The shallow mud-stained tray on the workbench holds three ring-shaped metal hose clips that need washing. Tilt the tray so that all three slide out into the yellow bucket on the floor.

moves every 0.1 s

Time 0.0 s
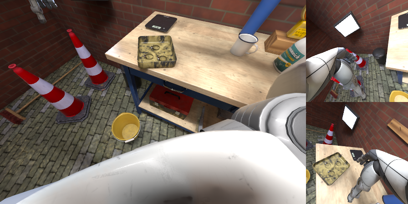C560 R536517361500600500469500595104t509490633i525612635m507613635r489613631e618508322 L411539365500600500531500405104t509510633i525388635m507387635r489387631e364527280

R500499499 L500499499
L503500499501502500500t501496501i500504501m500504500r500504500
L508501500501504499500t501493501i500507501m500507500r500507500
L517503503502509498500t501491500i500509500m500510500r500510500
L527505506503514498500t502490500i500510500m500510500r500510500
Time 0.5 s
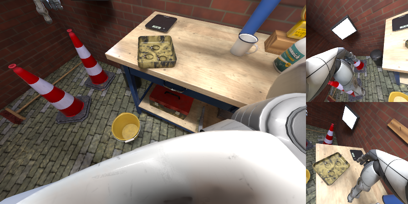C560 R536517361500600500469500595104t509490633i525612635m507613635r489613631e618508322 L416540366502600502522501403088t510501634i525397636m506396635r489396631e364528281

L533507507504517497500t502490500i500510500m500511500r500511500
L535508507504518497500t502490500i500510500m500511500r500511500
R499499498 L535509507505519497500t502490500i500510500m500511500r500511500
L533508507505519496500t502490500i500510500m500510500r500510500
L531509507505519496500t502490500i500510500m500510500r500510500
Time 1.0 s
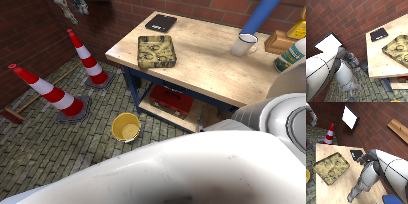C560 R536517361500600500469500595104t509490633i525612635m507613635r489613631e618508322 L434545371508599508489509401055t513485634i525414636m506414635r489413631e367535287

L530509507505519496500t502490500i500510500m500511500r500510500
L529509506505520496500t501491500i500510499m500511500r500511500
L528508506505520496500t501492500m500505500r500505500
L527509506504519496500t500498500i500505500m500504500r500504500
L526510506504519497500t500497500i500502500
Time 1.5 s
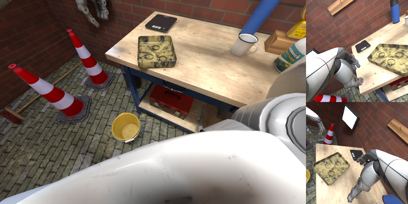C560 R536517361500600500469500595104t509490633i525612635m507613635r489613631e618508322 L450550375517598511456518412032t514474634i525426635m506425635r489425631e371544292

L524510505505519497500t500496499i500502499m500503499
L524510505505519496500t501484496i499508498m500505498
L522510505505519496500t500501500i500499500m500499500
L521511505505519496500t500495499i500502500m500501500
L520510504504519497500t499507502i501496501m500497501
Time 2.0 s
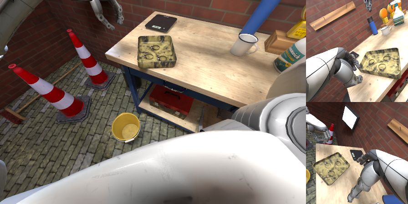C560 R536517361500600500469500595104t509490633i525612635m507613635r489613631e618508322 L463556378527596511430528434022t516467633i524429634m506428635r489426631e376552298

L519510504504519497500
L518511504505519496500
L516511504505519496500
L515511503505519497500
L515511503504519497500
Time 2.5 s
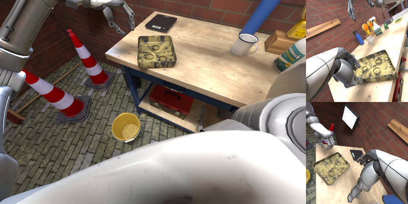C560 R536517361500600500469500595104t509490633i525612635m507613635r489613631e618508322 L472562380536593508414536464029t515472634i525427635m506426635r489426631e385560304

L514511503504519497500
L512511503505519497500
L511512502504517497500
L511513502503515498500
L510513501502510499500
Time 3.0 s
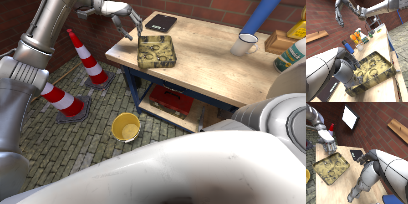C560 R536517361500600500469500595104t509490633i525612635m507613635r489613631e618508322 L479569382542591502409542494029t515472634i525427635m506426635r489426631e396565311

L508512501
L505508500
hold
hold
L499499499
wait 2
L499498498
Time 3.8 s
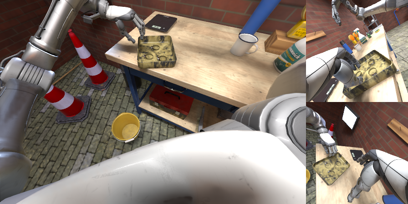C560 R536517361500600500469500595104t509490633i525612635m507613635r489613631e618508322 L481572383542591502409542496029t515472634i525427635m506426635r489426631e399566312

hold
hold
L499500498
L500506497e498502498
L501513496501499500500t500498500m500501500r500502500
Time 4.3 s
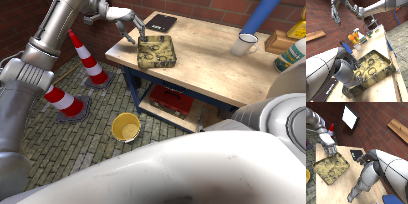C560 R536517361500600500469500595104t509490633i525612635m507613635r489613631e618508322 L481573382542591502409542496029t515472634i525427635m506426635r489426631e398567311

L501522496t501495500i500504500m500505500r500505500
L501528497500499500500t501495500r500505500
L501527498t501496500i500504500m500505500r500505500
L500521498t501496500i500504500m500505500r500505500
L499514498i500504500m500505500r500505500
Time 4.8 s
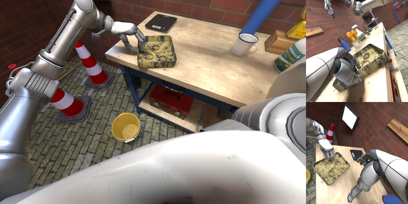C560 R536517361500600500469500595104t509490633i525612635m507613635r489613631e618508322 L482586382542591502409542495016t516466634i525432635m506434635r489434631e398574309

L499510498t500502500i500504500m500505500r500505500
Li500504500m500505500r500505500
L500501499i500504500m500505500r500505500
Li500504500m500505500r500505500
L499499499i500504500m500505500r500505500
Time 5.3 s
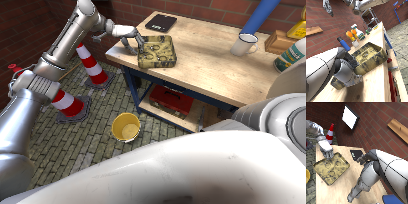C560 R536517361500600500469500595104t509490633i525612635m507613635r489613631e618508322 L482588382542591503409542495011t516467634i525439635m506442635r489442632e398576308

Li500505500m500504500
Li500505500m500503500
Lt500499500m500501500
Lt501494499i499502499m500502499
Lt501486497i498505498m500504498
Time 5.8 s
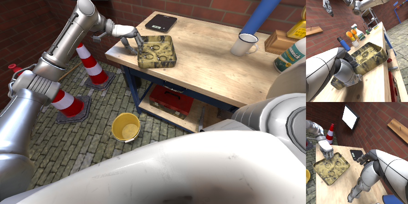C560 R536517361500600500469500595104t509490633i525612635m507613635r489613631e618508322 L481588382542591503409542495003t516464634i525445635m506445635r489444632e398576308

Lt502481494i498508496m500506497
L500495498t501482494i498508496r500504498
L500490498501501499500t501483494i499508496m499507497
L499481499501503498500t501484495
L499475499501504498500t501484494
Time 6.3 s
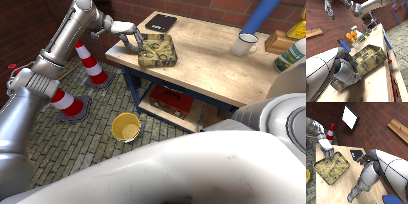C560 R536517361500600500469500595104t509490633i525612635m507613635r489613631e618508322 L481583382543590502410543497000t517462633i525445634m506446635r489445631e398574309

L499473499501504498500t501483494
L499474498501504497500t501483494
L499484498t501483494
Lt501483494
L500498499t501483494
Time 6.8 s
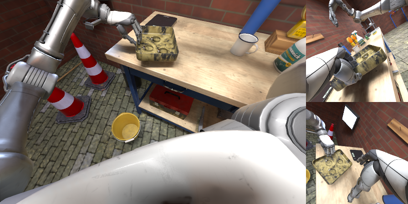C560 R536517361500600500469500595104t509490633i525612635m507613635r489613631e618508322 L481575382545589501411545502000t517462633i525445634m506446635r489445631e400570311

Lt501483494i497509497r500502499
Lt501483494
Lt501483494
Lt501483494
L499498497t501483494
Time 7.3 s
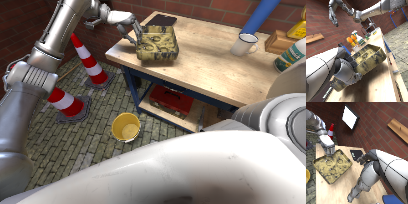C560 R536517361500600500469500595104t509490633i525612635m507613635r489613631e618508322 L482575382545589501411545502000t517462633i524445635m506447635r489445631e400570311

Lt500483494
Lt500483494
Lt500483494
Lt500483494
L496498496t500483494e497498499
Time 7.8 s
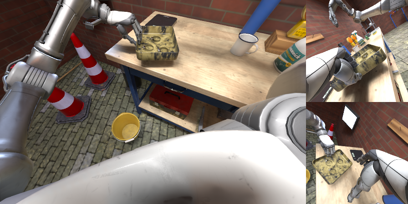C560 R536517361500600500469500595104t509490633i525612635m507613635r489613631e618508322 L481575381545589501411545502000t517462633i524445635m506447635r489445631e400570311

L490498490t500483494
L478496481t500483494
L466495470500499498500t500483494
L457495462500498498500t500483494i499510496
L452496458500497499500t500483494e454509462
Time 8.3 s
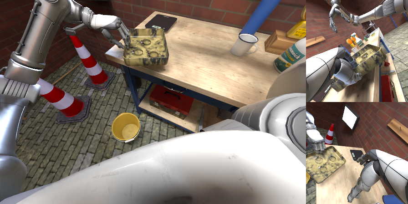C560 R535517361500600500469500595104t509490633i525612635m507613635r489613631e618508322 L467574368546589503411546500000t517462633i524446635m506447635r489445631e386574302

L450496458500497499500t500483494r500501500
L450497458500497498500t500483494i498508496
L450499458499497498500t499483494r500502499
L450500459499496498500t499483494r500503499
L449502460499495499500t499483494
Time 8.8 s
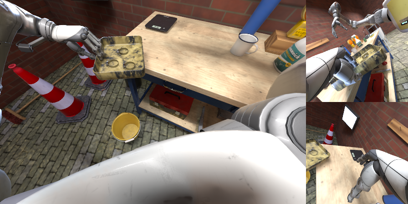C560 R536517361500600500469500595104t509490633i525612635m507613635r489613631e618508322 L441573348547588507412547493000t517462633i524446634m506447635r489445631e364577277

L449504460499494499500t499483494e470501444
L449507461499493499500t499483494
L449510462500493499500t499483494
L449516463500492499500t499483494
L450521465499490499500t499483494
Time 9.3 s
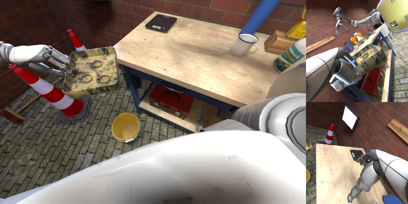C560 R536517361500600500469500595104t509490633i525612635m507613635r489613631e618508322 L415580329546588514414548481000t517462633i524446634m506447635r489445632e351579246

L452527469499489500500t499483494e492500439
L455533472499488500500t499483494
L459542477499487500500t499483494
L465549482500487500500t499483494
L472554488500487501500t499483494e508516464
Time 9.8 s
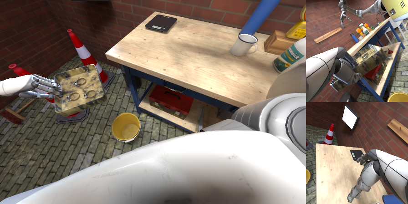C560 R536517361500600500469500595104t509490633i525612635m507613635r489613631e618508322 L393601318542588523421548462000t517462633i524446634m506447635r489445632e350582216

L479557493501488502500t499483494e510518472
L485559497502489504500t499483494e511521478
L490561499503490506500t498483494e513524483
L495562501504491507500t498483494e514526487
L499561504504492507500t498483494e515527492
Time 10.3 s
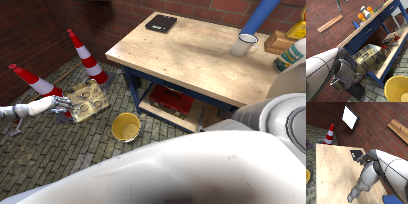C560 R536517361500600500469500595104t509490633i525612635m507613635r489613631e618508323 L386633318529590533425543449000t517462633i524446634m506447635r489445632e356593205

L501561505504492507500t498483494m500507496r500503499e516529496
L502561506503493506500t498483494
L504561506503495506500t498483494
L505561507502495505500t498483494
L506558507502496504500t498483494
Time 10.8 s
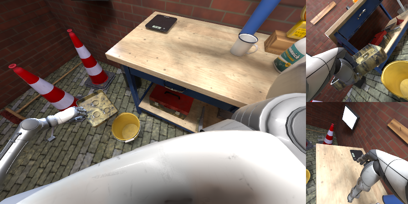C560 R536517361500600500469500595104t509490633i525612635m507613635r489613631e618508323 L387666322517591539427538443000t517462633i524446634m507447635r489445632e366609205

L506552506501497502500t498483494r500504498
L505540504501498501500t498483494
L504526503t498483494
L502513501501499501500t498483494
L501504500t498483494
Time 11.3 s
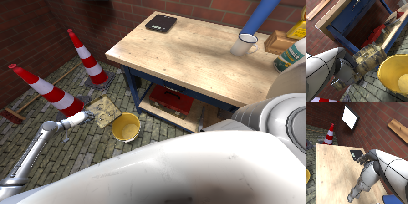C560 R536517361500600500469500595104t509490633i525612635m507613635r489613631e618508322 L389682324514590540428537442000t517462633i524446634m507447635r488445632e373618209

Lt498483494
Lt498483494
Lt498483494
Lt498483494
Lt498483494
L501498501t498483494
Lt498483494
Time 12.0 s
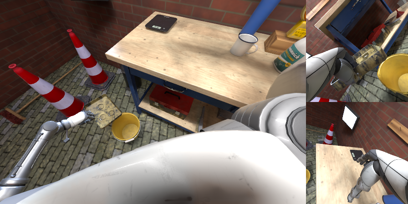C560 R536517361500600500469500595104t509490633i525612635m507613635r489613631e618508322 L389682324514591540428537442000t517462633i524446634m507447635r488445632e373619209

Lt497483494
Lt497483494
Lt497483494i498508497
Lt497483494
R501503499e500504501 L500502499t497483494e498502501
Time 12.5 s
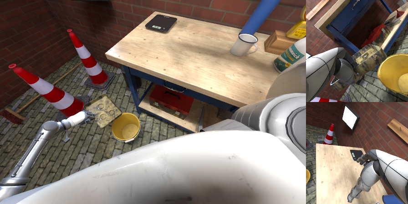C560 R536517361500600500469500595104t509490633i525612635m507613635r489613631e618508323 L389682324514591540428537442000t517462633i524445635m507447635r488445632e373619209

R501510499e500511501 L500509499t497483494e498509501
R501518499e499518501 L500516499t497483494e499517501
R500523499e500522500 L501522500t497483494e501523502
R500526499e501524500 L501526500t497483494e502525502
R501525499e501524500 L501524500t497483494e502525502
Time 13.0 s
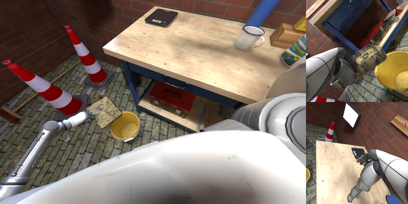C560 R535519361500600500469500595104t509490633i525612635m507613635r489613631e619507322 L389684324514591540428537442000t517462633i524445635m507447635r488445632e373617210

R501522499e500523501 L500520499t497483494e501523501
R501520498e499522501 L500518499t497483494e500522500
R501520498e499522501 L500520499t497483494e500522500
R501521499e499522501 L500521500t497483494e501523501
R500521499e499522501 L500520500t497483494e501522501
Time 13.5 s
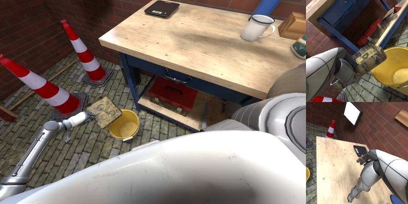C560 R536519361500600500469500595104t509490633i525612635m507613635r489613631e619508322 L389684324514591540428537442000t517462633i524445635m507447635r488445632e373618210

R500521499e499522501 L500519499t497483494e500522500
R501518499e498522502 L500517499t497483494e499521499
R501512499e497519503 L500512499t496483494e498518499
R500506499 L500505500t496483494e499510500
Lt496483494
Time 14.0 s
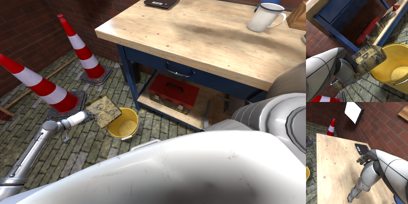C560 R536517361500600500469500595104t509490633i525612635m507613635r489613631e618508323 L389681324514591540428537442000t517462633i524445635m507447635r488445632e373618209

Lt496483494
L501499499t496483494
Lt496483494
R501499499 L501498500501500500500t496483494
L501495502502502503500t496483494
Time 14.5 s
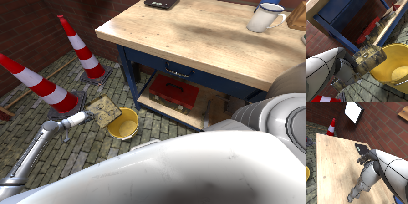C560 R536517361500600500469500595104t509490633i525612635m507613635r489613631e618508323 L389682324513590541427537442000t517462633i524445635m507447635r488445631e373618209

L501491504503503506500t496483494
L502486507505505511500t496483494
L504484510506507515500t496483494
L507484510507507517500t496483494
L508487509508507517500t496484494
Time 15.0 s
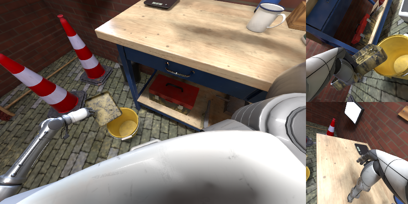C560 R536517361500600500469500595104t509490633i525612635m507613635r489613631e618508323 L390675329496588548415522453000t517462633i524446634m507447635r488445632e370615211

L510490508510506516500t496483494
L511493507511506516500t496483494i499507497
L512496505511505516500t496483494
L513498503512504516500t496483494
L514500502513503515500t496483494
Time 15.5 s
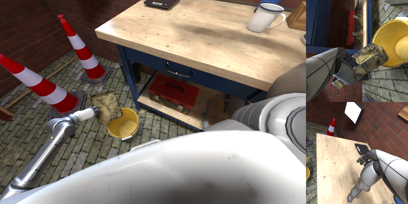C560 R536517361500600500469500595104t509490633i525612635m507613635r489613631e618508323 L395672333477573565407503464000t516462633i524447634m507446635r488444632e375620208

L514502500513502515500t495483494i499506498
L514504498514502515500t495483494
L515506497515501514500t495483494m499508495
L515508496515500513500t495483494r501506497
L514508495515499513500t495483494i499504498
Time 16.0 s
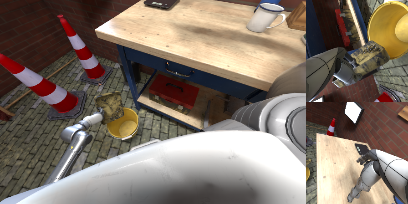C560 R536517362500600500469500595104t509490633i525612635m507613635r489613631e618508323 L402675333463547580407487464000t516462633i525447634m507446635r489443632e391631200

L514508493516499513500t495483494
L513509492516498513500t495483494
L513509492517497512500t495483494
L512509492517497511500t495483494
L511509490517498511500t495483494i499503499
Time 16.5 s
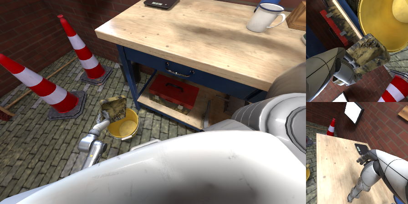C560 R536517362500600500469500595104t509490633i525612635m507613635r489613631e618508323 L408678330453512587413478456000t516462634i524448634m507446635r489443632e413639192

L510509490517498510500t495483494i499502499
L509508489518498510500t495483494r500506497
L508507489518498509500t495483494
L507507488518498509500t495483494e509504505
L507506488519499508500t495482494r500504498e504504509
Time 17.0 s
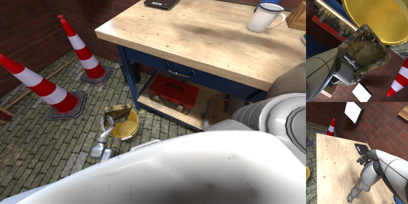C560 R536517362500600500469500595104t509490633i525612635m507613635r489613631e618508323 L412681324451476584419478446000t516463634i524449633m507447634r489444631e424642192

L505505487519500508500t495482493e501504513
L504505487519500508500t496482494i500501500e500505517
L503505487519500508500t496481493
L501507487519501507500t496482494
L500507487518501506500t496482493
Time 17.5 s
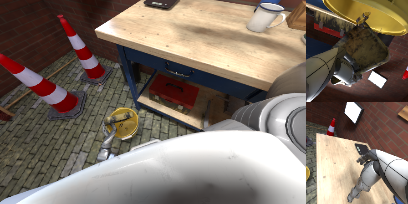C560 R536517362500600500469500595104t509490633i525612635m507613635r489613631e618508323 L414683316458443571420486441000t516463634i524449634m507447634r490444631e424645201

L499507489516501505500t496482493
L499505492512501503500t496482493r499503499
L498502495508501501500t496482494m499507497
L498500498504500500500t496482494
Lt496481494i500501500
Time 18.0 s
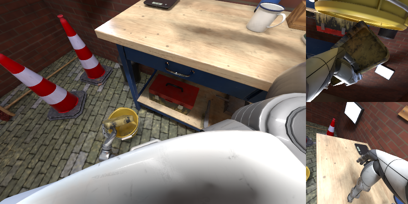C560 R536517362500600500469500595104t509490633i525612635m507613635r489613631e618508323 L414685313461432562420491440000t516463634i524448634m507447635r488445631e424647213

L500499500t495481493
Lt495482493r501504498
Lt495482493i500501499m499508496
Lt495482493r500503499
L500499500500500500500t495481493r500502499
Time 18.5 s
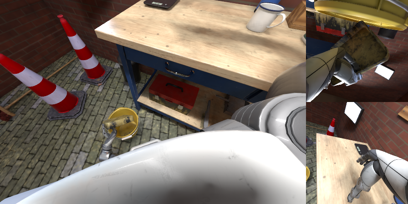C560 R536517362500600500469500595104t509490633i525612635m507613635r489613631e618508323 L414685313461432562420491440000t516463634i524448634m507447634r489445631e424647213

L497491500498502499500t495482493
L494480500495505498500t495482493r500503499
L489464499489510497500t495482493r500503499
L485448499484514496500t495482493e451471442
L483438499480517496500t495482493
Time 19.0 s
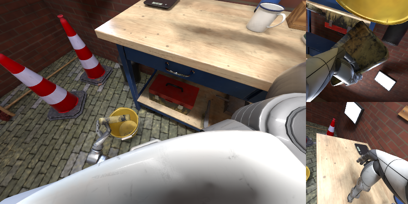C560 R536517362500600500469500595104t509490633i525612635m507613635r489613631e618508323 L409669314469446579412485455000t516463633i524448634m507447634r489445631e412640195

L485437500479518496500t495482493
L487439500478518497500t495482493i499500500
L488441501478517498500t495482493
L490443502478517499500t495482493
L491444503478516499500t495482493i500501499e422414519
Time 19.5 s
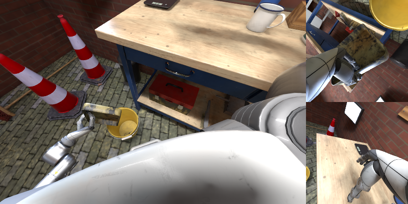C560 R536517362500600500469500595104t509490633i525612635m507613635r489613631e618508323 L404640316495485599403477492000t517462633i524447634m507447635r489445631e375610184

L492446503478516500500t495482493
L494446504478516500500t495483494r500504498
L495446505477516501500t495483494i500502500
L496445505477515501500t495483494e472399546
L496444506477513502500t495483494m498509495e488420536
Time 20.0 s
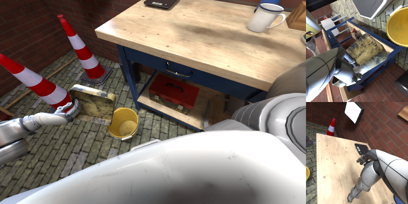C560 R536517362500600500469500595104t509490633i525612635m507613635r489613631e618508323 L403614318521526594406480527000t517461633i524447634m507446635r489444631e348557203

L498444506476513503500t495483494i499503499e496448529
L501445506475512503500t495483494e498467528
L503445507474511503500t495483494i499504498m501508496
L506444510473509503500t494484494i499505498
L509445511472507504500t494484495m500509496
